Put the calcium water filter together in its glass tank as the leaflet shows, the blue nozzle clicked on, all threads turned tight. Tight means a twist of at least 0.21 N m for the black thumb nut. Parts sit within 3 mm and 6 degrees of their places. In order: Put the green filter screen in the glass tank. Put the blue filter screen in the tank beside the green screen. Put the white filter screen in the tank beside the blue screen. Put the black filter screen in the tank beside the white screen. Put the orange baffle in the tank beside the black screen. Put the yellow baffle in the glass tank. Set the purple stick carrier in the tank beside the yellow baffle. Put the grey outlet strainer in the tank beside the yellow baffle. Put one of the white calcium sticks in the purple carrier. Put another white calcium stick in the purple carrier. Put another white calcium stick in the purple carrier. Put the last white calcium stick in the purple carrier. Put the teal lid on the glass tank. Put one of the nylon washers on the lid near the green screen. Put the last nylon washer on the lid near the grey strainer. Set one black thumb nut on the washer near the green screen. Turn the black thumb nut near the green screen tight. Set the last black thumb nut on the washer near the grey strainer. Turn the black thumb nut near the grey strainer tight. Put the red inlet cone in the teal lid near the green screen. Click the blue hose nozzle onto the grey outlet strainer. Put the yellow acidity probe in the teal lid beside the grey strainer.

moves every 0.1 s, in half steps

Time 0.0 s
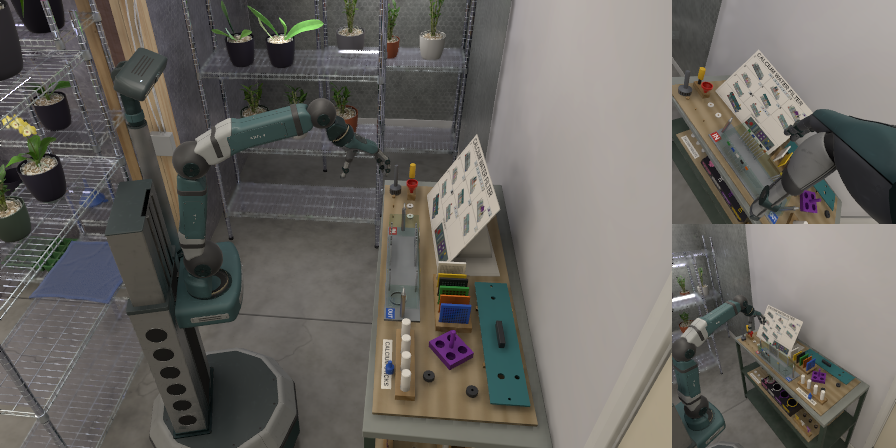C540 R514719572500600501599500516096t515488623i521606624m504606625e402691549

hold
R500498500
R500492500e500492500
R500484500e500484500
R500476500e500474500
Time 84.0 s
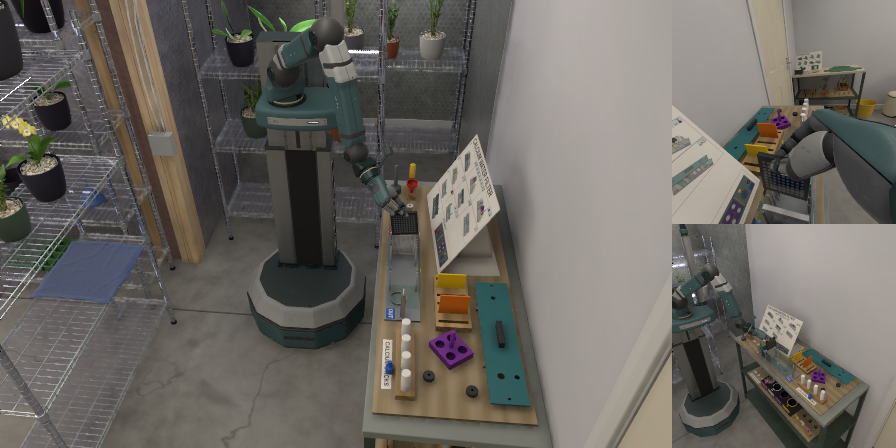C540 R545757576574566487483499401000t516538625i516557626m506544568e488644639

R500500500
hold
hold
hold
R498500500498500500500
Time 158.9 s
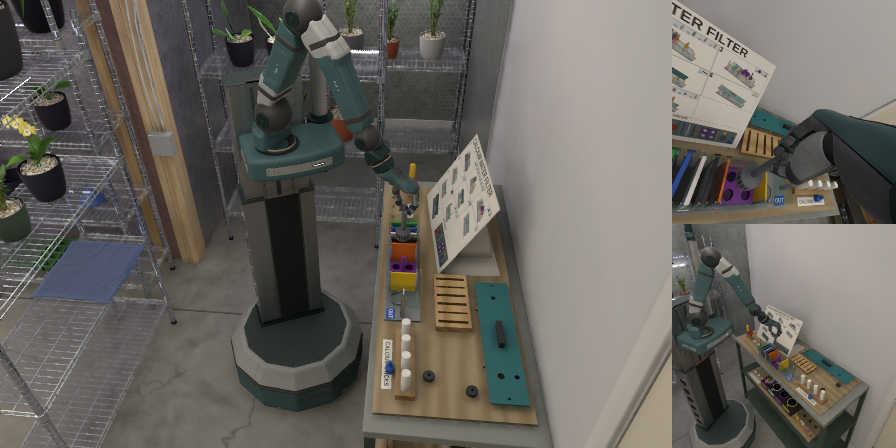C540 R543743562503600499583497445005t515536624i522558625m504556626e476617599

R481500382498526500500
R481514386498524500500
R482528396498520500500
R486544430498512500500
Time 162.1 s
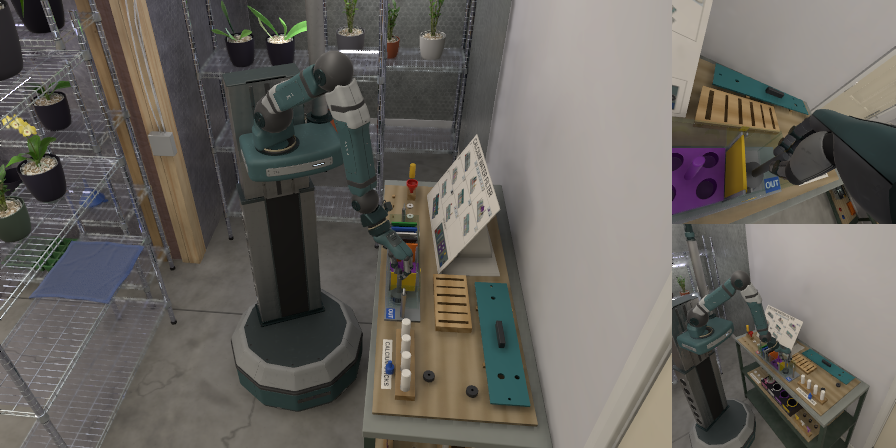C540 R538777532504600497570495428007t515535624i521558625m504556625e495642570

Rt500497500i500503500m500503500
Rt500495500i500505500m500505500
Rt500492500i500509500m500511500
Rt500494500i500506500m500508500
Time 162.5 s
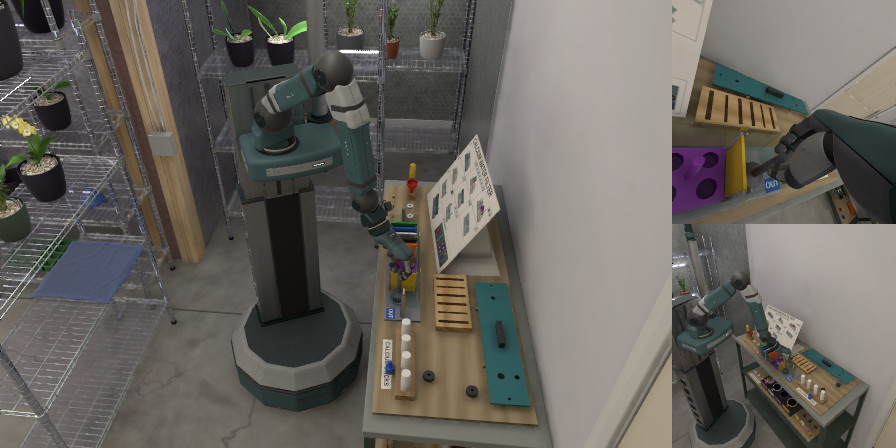C540 R538777532504600497570495428016t515531624i522563625m504561625e495642570

Rt500497500i500503500
Rm500501500
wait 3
R500496500
R500484500e500484500
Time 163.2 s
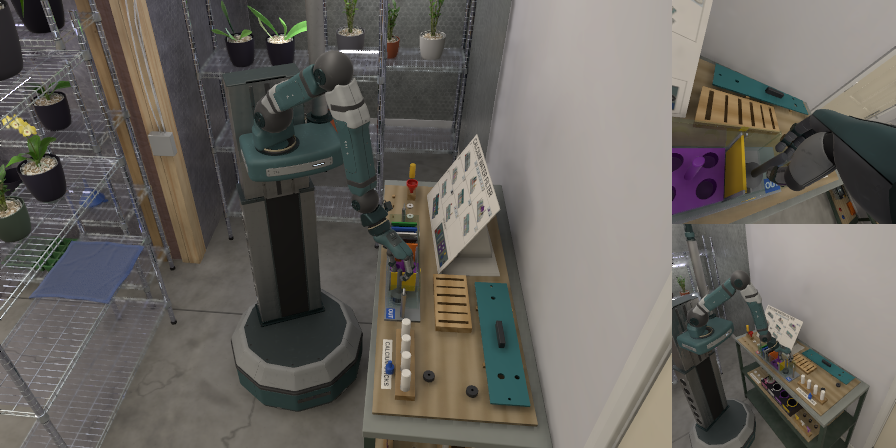C540 R538777532504600497570495428023t515528624i522566625m504566625e495642570

R500468500e500468500
R500452500e498454502
R500448500e496450504
R500450500e498452504
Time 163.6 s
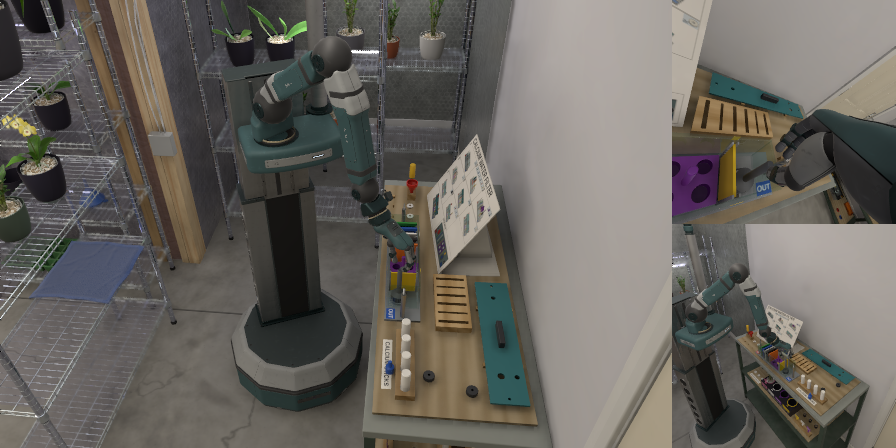C540 R538768532504600497570495428023t515528624i522566625m504566625e494634571

R500456500e500456500
R500458500e502458498
R500460500e502460498
R500470500e506468494
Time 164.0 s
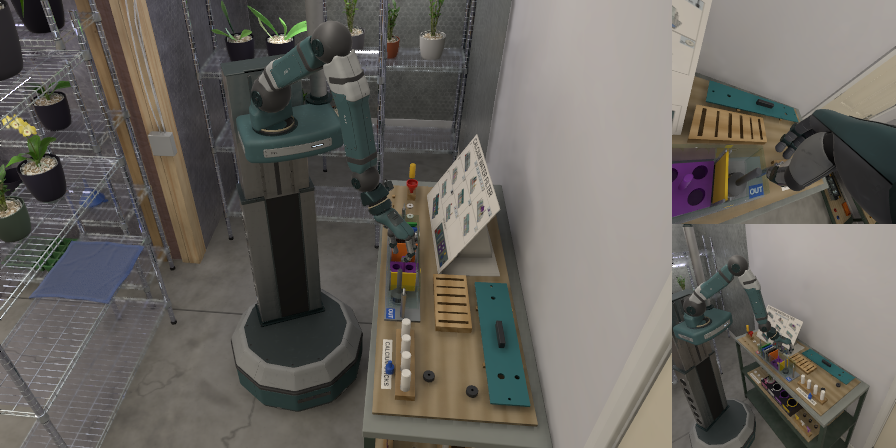C540 R539759532504600497570495428023t515528624i522566625m504566625e494624571

hold
hold
hold
hold
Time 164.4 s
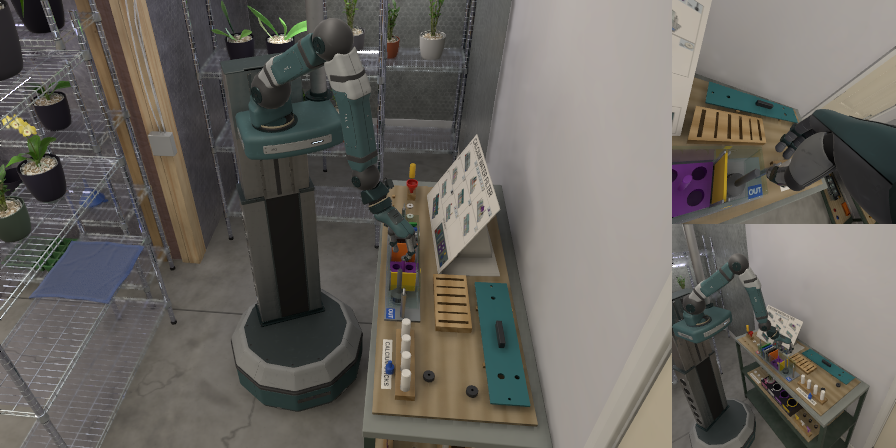C540 R539758532504600497570495428023t515528624i522566625m504566625e495623570

hold
hold
Rt500496501i499505502m500496498
Rt500484503i498518503m501484486
Rt500470501i496531500m501479469
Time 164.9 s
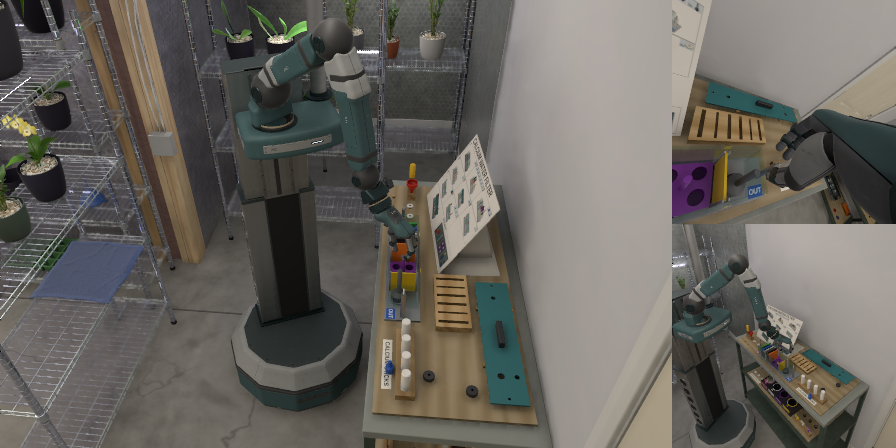C540 R539757532504600497570495428028t515524625i521572627m505561622e495623570

Rt500465498i495533497m502481459
Rt500474496m501491467
Ri497511497m501499479
Rm500501491
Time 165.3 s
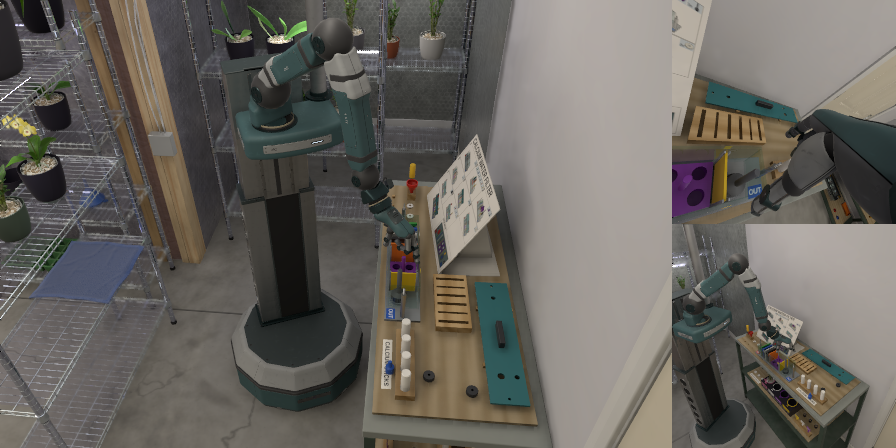C540 R539757532504600497570495428067t515491624i516604624m506542581e495622570

Rm500501495
hold
hold
R510500522500494500500t500510502i500495502
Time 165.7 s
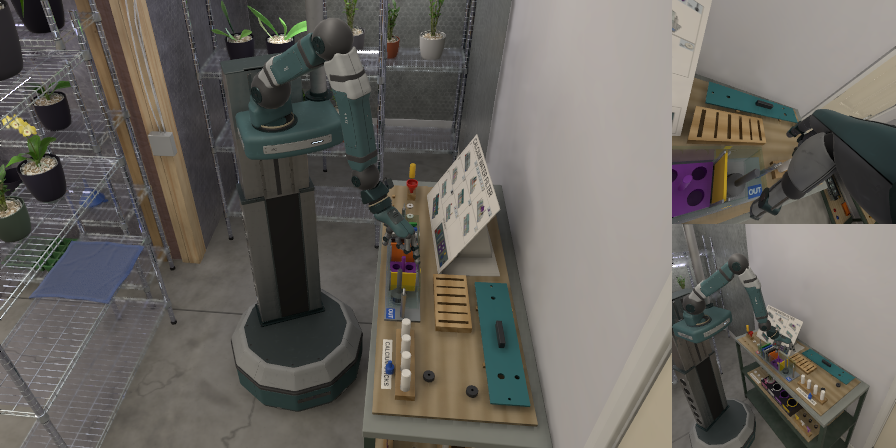C540 R539757532504600497570495429071t515488623i515606624m506544574e495622570

R519500548498486502500t500517502i500488502
R532502575496476504500t500516501
R542502591494468504500t500511500i500487500
R546502601494466504500t500510500i500490500
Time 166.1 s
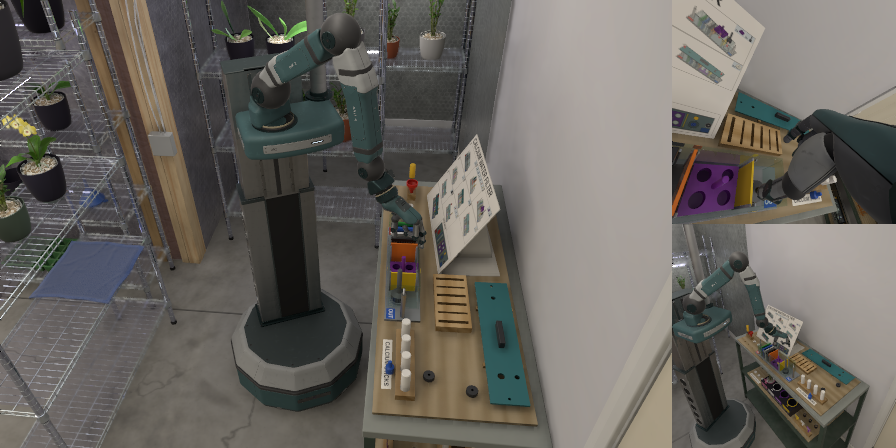C540 R545758548502600494582495443046t515506625i515591626m506544574e499622577

R546502603494466504500t500514500i500490500
R546504605496466504500t500513500i500489500
R546504605494464502500t500510500i500489500
R546504605494464502500t500502500i500489500
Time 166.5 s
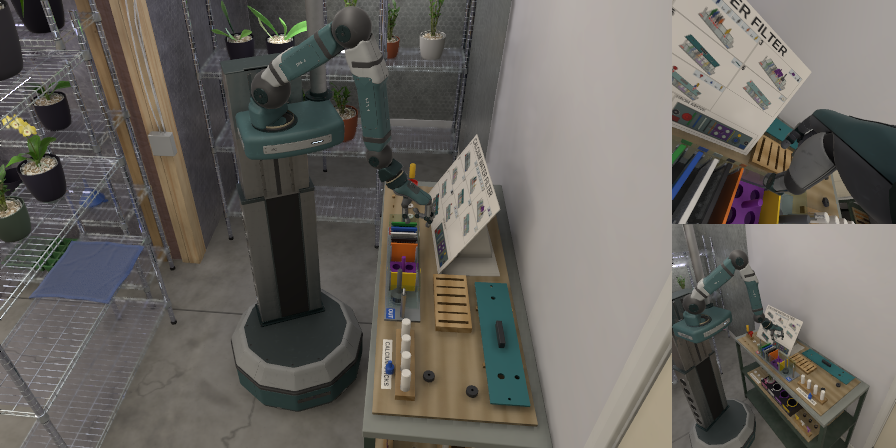C540 R554759568502599490594495466026t515519625i515578626m506544574e506622587

R546502605494464502500t500501500i500495500
R546502605494464502500t500499500
R546504605494466502500t500505499i500494499m500500498
R546504605494466502500t500502500i500498500m501500500
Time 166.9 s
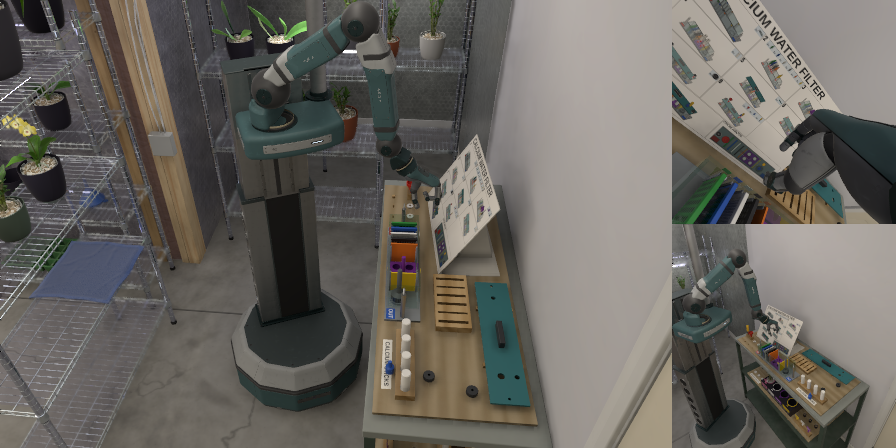C540 R564759589503599486599495491022t515521624i515572625m506544573e512622599

R544502605494466502500t500504499i500495499m500500499
R544502607494466502500t500499500i500501500m500500501
R544504607494466500500i500501500
R544504605494468500500t500499500
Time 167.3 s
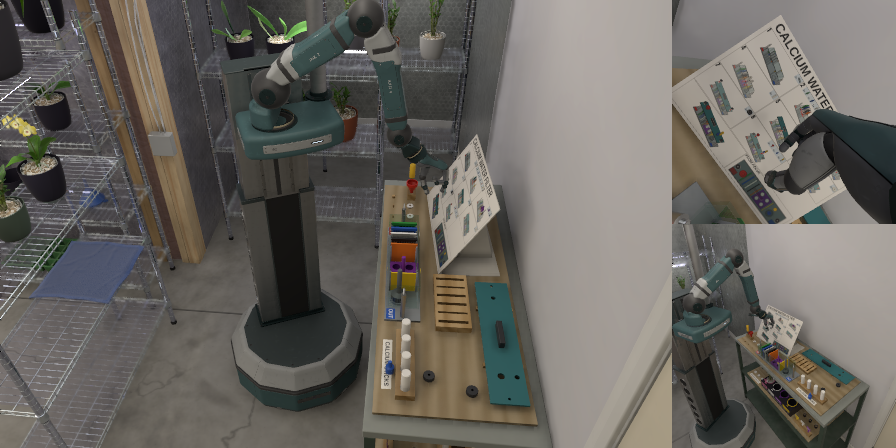C540 R573760610506598482599497516021t515521624i515571625m506543574e516624611

R542502601494470500500
R534502585496476500500
R523502563496482498500
R511500534498490498500
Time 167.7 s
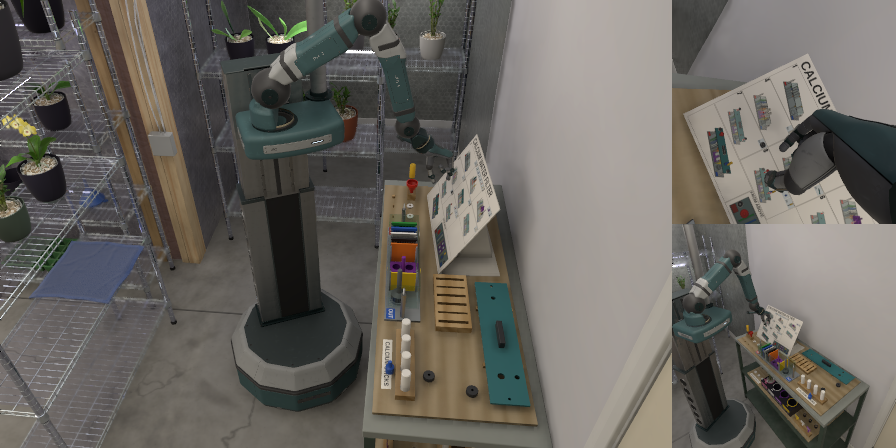C540 R579760624509598480595497531021t515522624i515572625m506543574e518626621

R504500514
hold
hold
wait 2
B500500497
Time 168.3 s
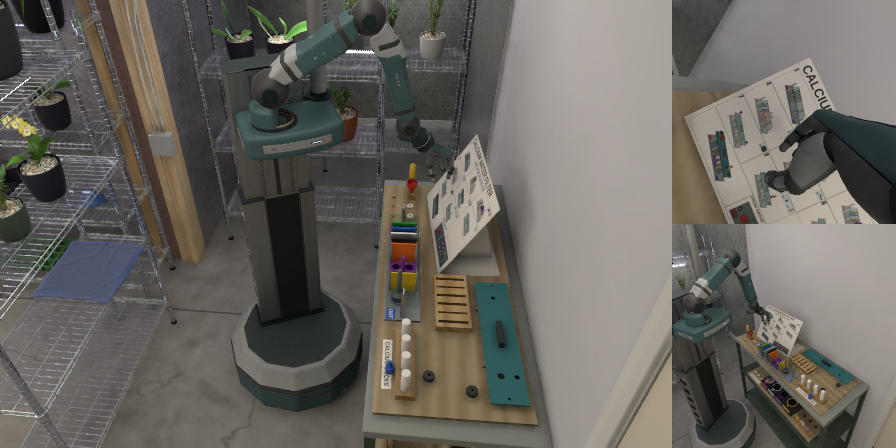C540 R580761626510597480595497533021t515522624i515572625m506543574e518627622

B500500485
B500500468
R498498496 B500500451
B500500439
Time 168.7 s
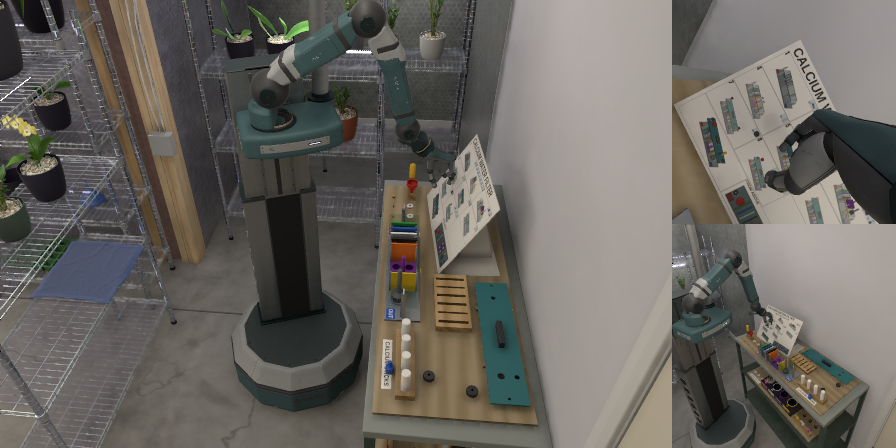C540 R579760615508597479597497525021t515522624i515572625m506543574e517627616

B500500431
R500500500 B500500429
B500500430
B500500437
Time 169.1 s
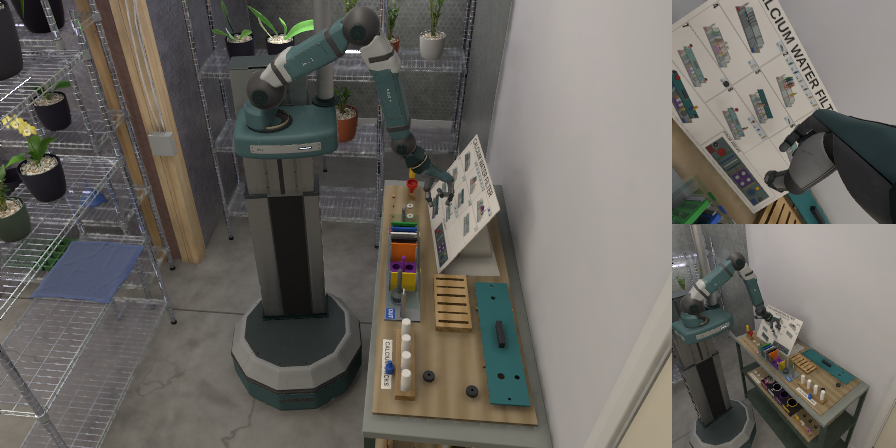C540 R572760588504597478600497505021t515522624i515572625m506543574e512627601

B500500448
B500500462
B500500479
R500500502 B501500494
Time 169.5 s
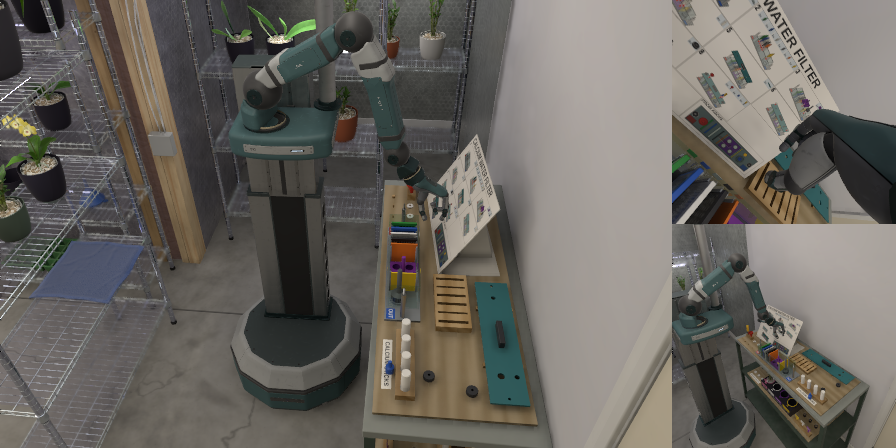C540 R566760573501597478600497493021t515522624i515572625m506543574e508627593

B505500501
B511500501
R500500498 B517500501
B523500500
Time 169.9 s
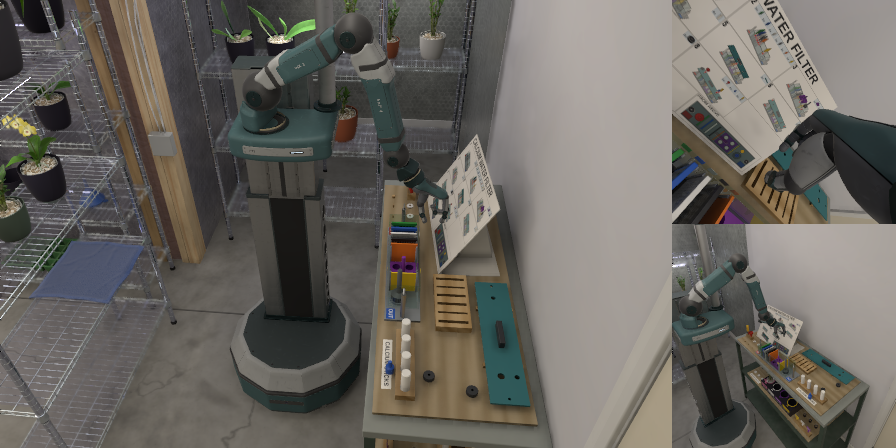C540 R566760569501597478600497493021t515522624i515572625m506543574e507627590

B528500500
B534500500
B539500500
B544500500
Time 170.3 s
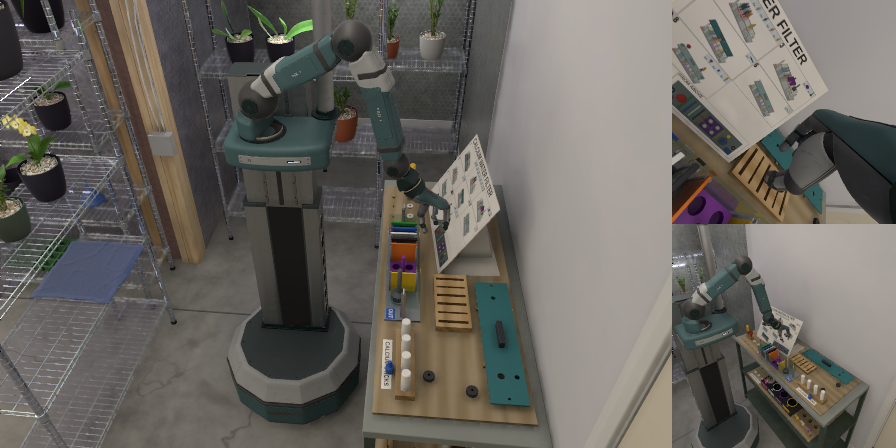C540 R565760556501597478600497493021t515522624i515572625m506543574e506627576

B548500500
B553500500
B558500500
B561500500
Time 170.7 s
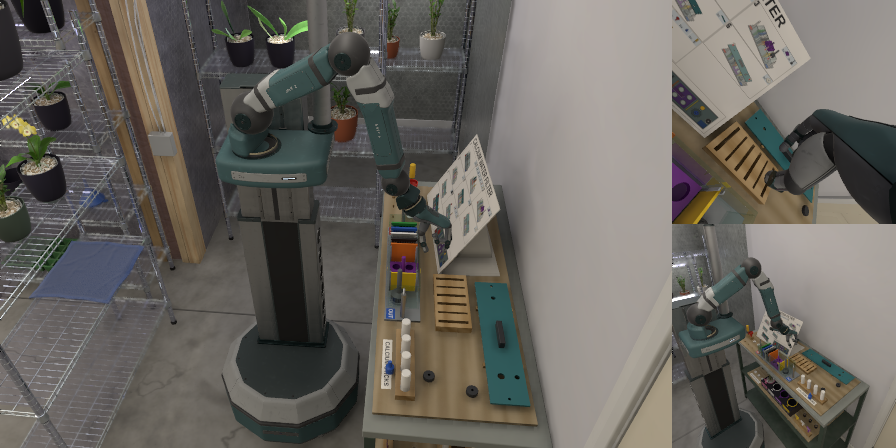C540 R563760538501597478600497493021t515522624i515572625m506543574e504627555

B564500500
B567500500
B571500500
B573500500
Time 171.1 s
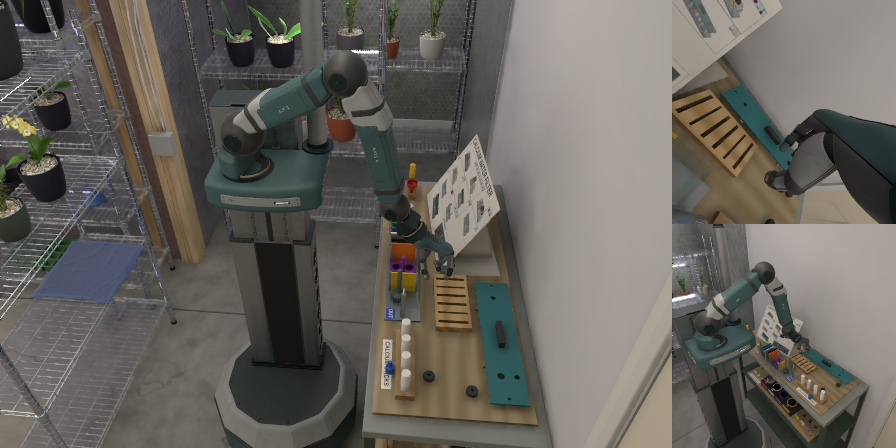C540 R561760511501597478600497493021t515522624i515572625m506543574e502627527

B575500500
B576500500
B577500500
B577500500
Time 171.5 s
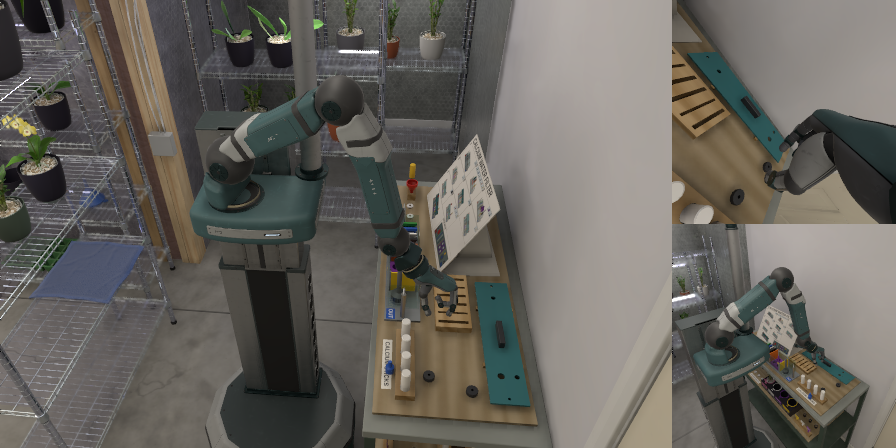C540 R557760475501597478600497493021t515522624i515572625m506543574e499627495

B577500500
B577500500
B576500500
B574500500
